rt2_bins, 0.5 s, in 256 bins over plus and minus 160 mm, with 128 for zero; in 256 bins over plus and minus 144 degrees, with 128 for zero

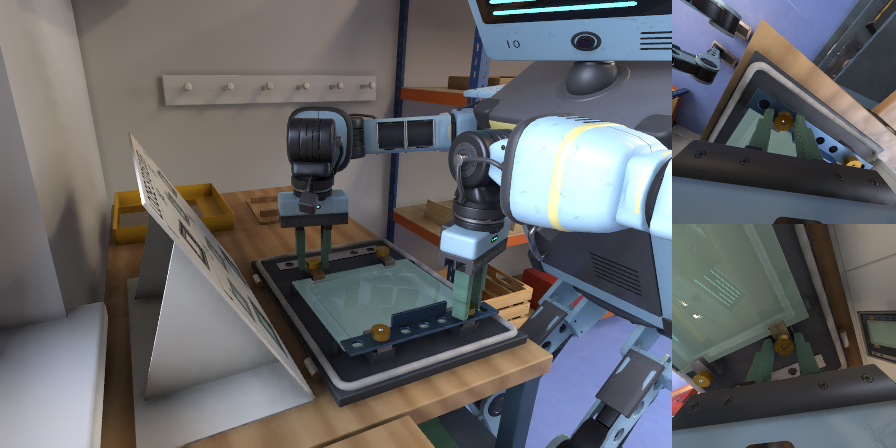R 558 -151 54, 0 0 -100, 97 -23 0, 29. L 419 78 59, 1 1 -100, 92 39 1, 29. Base. Camera 812 467 372, -41 -84 -35, -90 43 1

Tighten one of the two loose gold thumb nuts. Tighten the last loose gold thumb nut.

0 128 128 129 128 128 179 188 128 128 128 128 128 179 188 128 128 128
